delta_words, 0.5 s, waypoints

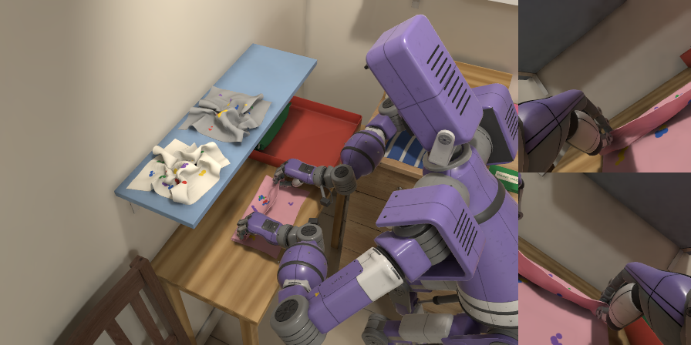R 17 1138 1007, -54 79 28, -71 -61 36, 0, tips 18 43 122, 21 56 123, 5 47 125, -13 49 122. L -82 1133 818, -54 80 28, 71 61 -36, 0, tips 17 -45 122, 22 -58 126, 4 -52 123, -12 -51 122. Base. Camera 1168, -3 73 68, 100 4 0

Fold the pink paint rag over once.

R left 9 up 13 away 5 tipnear 1 tipright 2t499514494i499492497m500493496 L left 32 up 27 away 19 tipnear 2 tipright 4t500485493i498514495m500503498r500500500 B500500500
